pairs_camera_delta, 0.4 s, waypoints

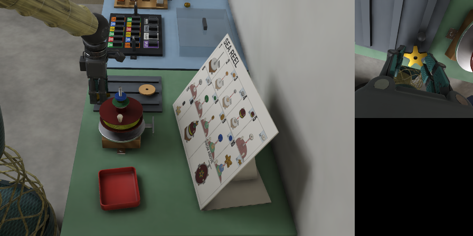R -248 -79 1313, -7 75 66, 5 66 -74, 49. Camera 881, 6 -74 -67

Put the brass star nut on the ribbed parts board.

position x=-3 y=+7 z=+7 rotation rx=+0.1 ry=-0.3 rz=-0.3 grip=-10
